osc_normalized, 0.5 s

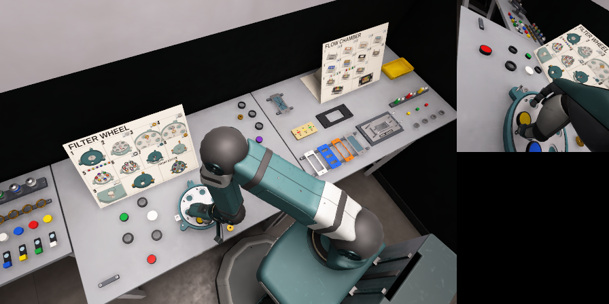R 396 171 897, 0 0 -100, 91 41 0, 28, tips 16 18 124, 16 77 126, 7 44 64. Base. Camera 178 338 1943, 31 -37 -88, -65 -75 9

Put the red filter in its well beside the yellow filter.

[0.160, 0.536, 0.104, -0.003, -0.005, 0.243, 0.41, 0.000, 0.000, 0.000, 0.000, 0.000, 0.000, -0.001, 0.000, 0.042, 0.000, 0.000, 0.000]
